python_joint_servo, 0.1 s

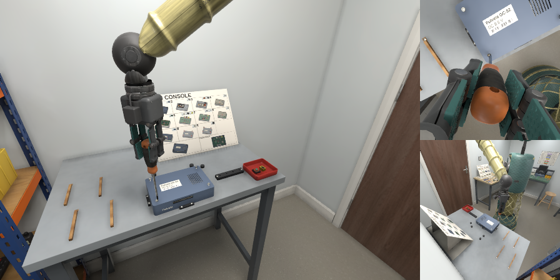R joints 132 24 35 105 126 55 119, 733 -134 220, 0 0 -100, -94 -34 0, 31. Torso joints 664. Base. Camera 329 110 472, 57 -70 -44, -77 -63 1
arm.servo_j([2.308, 0.427, 0.617, 1.826, 2.203, 0.953, 2.081])
arm.gripper.move(0.031)
torso.move(0.664)
base.move(0.000, 0.000, 0.000)

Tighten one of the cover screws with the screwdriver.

arm.servo_j([2.257, 0.485, 0.703, 1.820, 2.129, 1.026, 1.657])
arm.gripper.move(0.022)
